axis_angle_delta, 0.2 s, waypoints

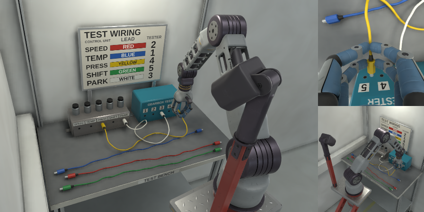R 745 -162 87, -4 0 -100, 23 97 -1, 0, tips 18 -8 143, 18 5 142, -18 13 145, -18 -13 145. Base. Camera -124 626 905, 67 -49 -56, -53 -84 10

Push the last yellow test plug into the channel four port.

position: 1.7 1.5 -2.0; rotation: 0.00 0.00 1.00 5.5; thumb: 0.0 2.4 -1.5; index: 0.0 -3.3 -2.4; middle: 0.0 -4.1 -2.8; ring: 0.0 4.1 -2.8
base: 0.0 0.0 0.0
